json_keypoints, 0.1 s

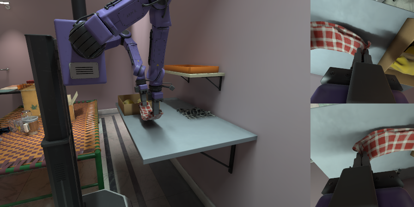R 373 -107 913, 5 14 -99, 0 99 14, 7. L 372 90 913, 8 -9 -99, -1 100 -9, 10. Base. Camera 57 -903 1191, 36 90 -26, 93 -37 -1
{"right": {"points": [367.4, -123.9, 1031.7, 373.5, -120.1, 911.2, 373.4, -93.7, 915.0]}, "left": {"points": [361.9, 99.7, 1031.7, 371.9, 104.6, 911.2, 372.1, 74.4, 913.9]}, "base": [0.0, 0.0, 0.000]}

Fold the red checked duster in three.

{"right": {"points": [368.2, -123.7, 1032.0, 374.2, -120.1, 911.5, 374.1, -93.6, 915.3]}, "left": {"points": [362.9, 100.6, 1032.6, 372.7, 103.1, 912.4, 372.9, 77.5, 914.6]}}
